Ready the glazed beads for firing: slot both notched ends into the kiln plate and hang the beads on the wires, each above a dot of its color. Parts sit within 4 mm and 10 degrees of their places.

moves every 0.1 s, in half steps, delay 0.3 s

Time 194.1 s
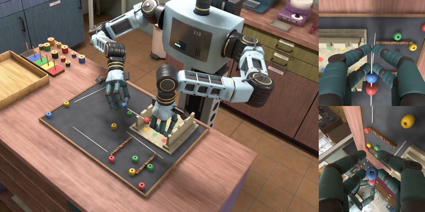C542 R475704474514556419543571556016t519484631i519516631m481517631r481483631e444697587 L516702443504600497439500421000t519508631i519492631m481492630r481508631e590658454

R540498472m500491497
R548500465
R552500464
R547500468
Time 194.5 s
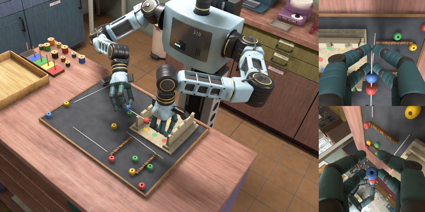C542 R479704471514557419543571556016t519484631i519516631m481517631r481483631e445698583 L516702443504600497439500421000t519508631i519492631m481492630r481508631e590658454

R535500477
R523498485
Rr500510497
hold
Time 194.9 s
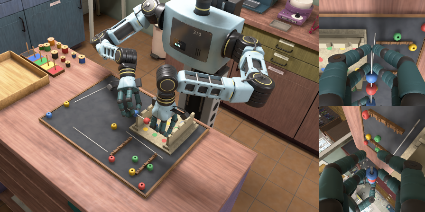C542 R487704465514557419543571557016t519484631i519516631m481517631r481483631e448701575 L516702443504600497439500421000t519508631i519492631m481492630r481508631e590658454

hold
R501500502
Rm500490496
hold
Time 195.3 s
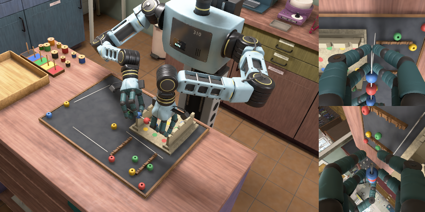C542 R489704463514557419543571556016t519484631i519516631m481517631r481483631e450701572 L516702443504600497439500421000t519508631i519492631m481492630r481508631e590658454

Rt500493499i500507500m500497497r500503498
Rt500492499i500508500m500500497r500500498
Rt500493500m500501498r500499498
Ri500504500m500502499r500498499
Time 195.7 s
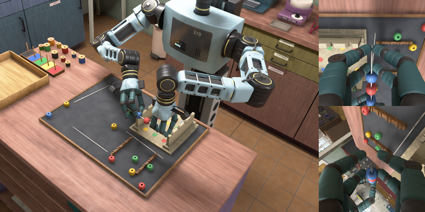C542 R489704463514556419543571556016t519483631i519516631m481517631r481483631e450701572 L516702443504600497439500421000t519508631i519492631m481492630r481508631e590658454

Rm500503500r500497500
R501498504m500504501r500496501
R500494508m500504502r500495501
R499490517m500504502r500496501
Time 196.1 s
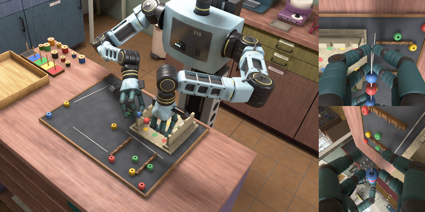C542 R489704463514556419543571556032t519475631i519524631m481520629r481481630e450701572 L516702443504600497439500421000t519508631i519492631m481492631r481508631e590658454

R495482526
R488474543
R479468556
R468470570503496503500
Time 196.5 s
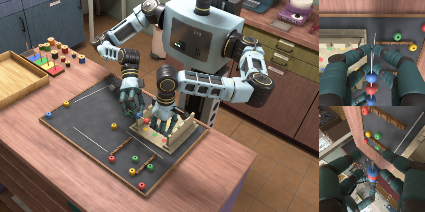C542 R489703465514557419543571556032t519475631i519524631m481524631r481476631e449701573 L516702443504600497439500421000t519508631i519492631m481492631r481508631e590658454

R457476579508490506500e463462571 L502498506
R446488585514480513500 L508500512
R438500587520472517500 L517504522
R431516585528462523500 L530508537
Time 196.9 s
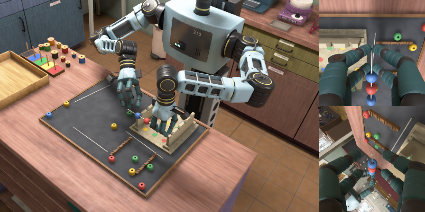C542 R484698475514558420541571558032t519475631i519524631m481524631r481476631e444697582 L516702443504600497439500421000t519508631i519492631m481492631r481508631e590658454

R428530582533456528500 L542512552
R427538578537450533500 L556516569500498500500
R427544578539446534500 L566518583
R427546578540444536500 L573520591
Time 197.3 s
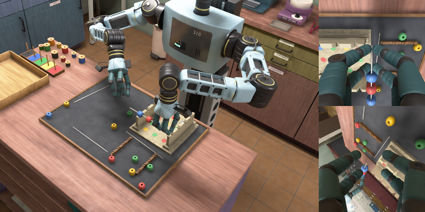C542 R473700490521570432520565573032t519475631i519524631m481524631r481476631e439689595 L520703448504600497439500421000t519508631i519492631m481492631r481508631e594659453

R427550578542444536500 L574520595501500498500
R429550577542446536500 L573522593
R431552577542446536500 L570524588
R433552576540446536500 L560524576
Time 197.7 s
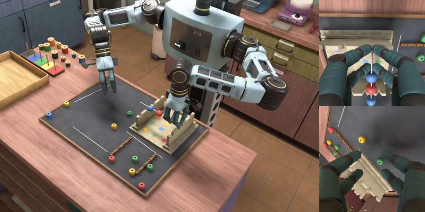C542 R461709503522587456483548586032t519475631i519524631m481524631r481476631e438684599 L531707463504600496439499420000t519508631i519492631m481492631r481508631e604661454

R436552573539448534500 L550520563
R444546566534454532500 L534516544
R454540557531460526500 L523512529
R465530544523470520500
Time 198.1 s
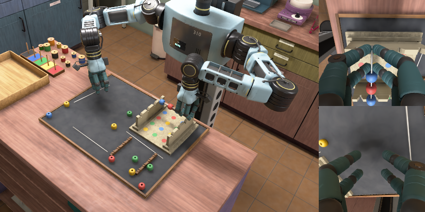C542 R449718516513598482450522584032t519475631i519524631m481524631r481476631e437682600 L542710476504600496439499421000t519508631i519492631m481492631r481508631e612663455

R476520530517478514500 L506502507
R486510517
hold
hold
